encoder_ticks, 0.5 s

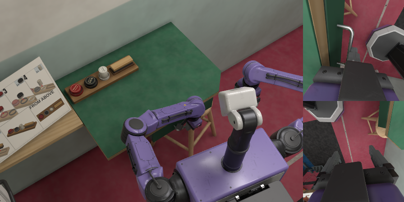R joints 107 83 76 131 -51 -110 -19, 376 -299 929, 1 1 -100, 98 21 1, 94. L joints 82 2 72 82 -78 -84 30, 447 -73 750, 11 2 -99, -97 -19 -11, 0. Torso joints 701. Base. Camera -371 440 2368, 53 -21 -82, -40 -92 -2
3261,2994,2917,3538,1468,801,1831,94,2984,2073,2862,2982,1165,1090,2386,0,701,0,0,2048

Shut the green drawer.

3262,2991,2917,3537,1468,800,1833,94,3003,2082,2858,3041,1168,1083,2436,16,701,0,0,2048
